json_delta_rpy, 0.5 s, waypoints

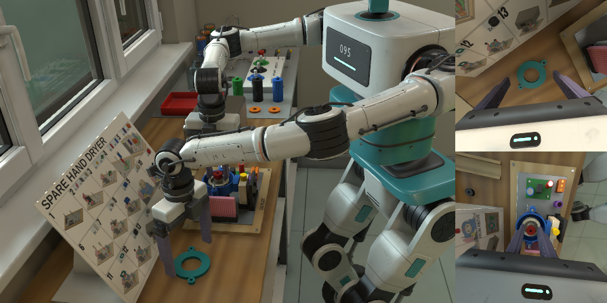R 474 -58 107, 0 0 -100, -86 52 0, 34. L 607 140 39, -1 0 -100, -80 -59 0, 118. Base. Camera 712 955 764, -22 -84 -50, -95 30 -8

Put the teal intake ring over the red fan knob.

{"right": {"position": {"x": -0.2, "y": -1.1, "z": -0.2}, "rotation": {"roll": 0.0, "pitch": 0.0, "yaw": 58.9}}, "left": {"position": {"x": -0.1, "y": 0.0, "z": 0.2}}}
